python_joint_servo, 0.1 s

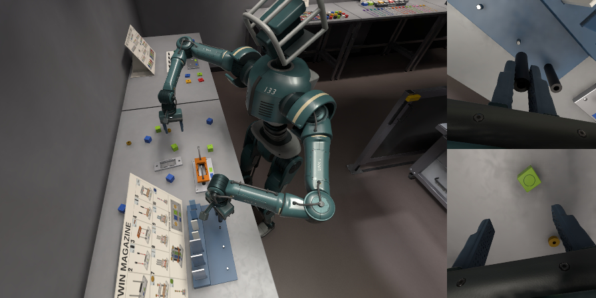R joints 104 60 -123 109 -90 68 -23, 422 -298 126, 0 0 -100, 94 -34 0, 72. L joints 63 50 -72 103 72 -90 -121, 452 240 112, 1 0 -100, 16 -99 0, 17. Torso joints 500. Base. Camera 626 581 919, -33 -58 -74, -86 51 -1
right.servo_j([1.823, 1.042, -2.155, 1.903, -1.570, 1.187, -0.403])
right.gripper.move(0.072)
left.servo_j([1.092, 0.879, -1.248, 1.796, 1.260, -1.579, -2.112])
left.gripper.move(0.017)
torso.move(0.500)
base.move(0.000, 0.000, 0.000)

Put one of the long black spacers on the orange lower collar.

left.servo_j([1.125, 0.865, -1.229, 1.940, 1.304, -1.665, -2.017])
left.gripper.move(0.009)
